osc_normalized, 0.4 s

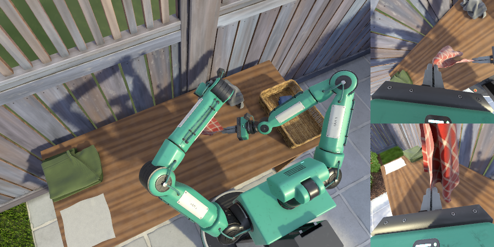R 478 10 1093, 44 78 -45, 86 -50 -2, 2. L 564 118 1363, 45 6 -89, -71 -59 -40, 2. Base. Camera 75 438 2326, 39 -19 -90, -43 -90 1

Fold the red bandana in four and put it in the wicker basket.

[-0.115, -0.008, 0.056, -0.184, 0.091, -0.042, 1.00, 0.037, 0.171, -0.095, 0.039, 0.072, -0.366, 0.99, 0.000, 0.000, 0.000]
